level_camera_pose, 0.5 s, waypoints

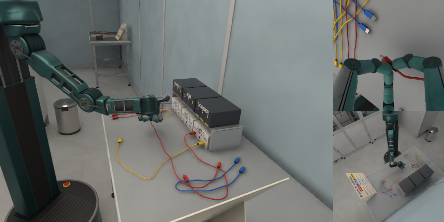R -61 528 1030, 0 84 53, -3 53 -84, 5, tips 0 -3 133, 14 8 138, -12 7 138. Base. Camera 596, 1 42 91, 100 -3 0
R485632507500584553497553416005t500500500i500500500m500500500 B500500500

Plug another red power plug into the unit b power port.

R495629515525587542453549427000t500506496i483490486m517490485
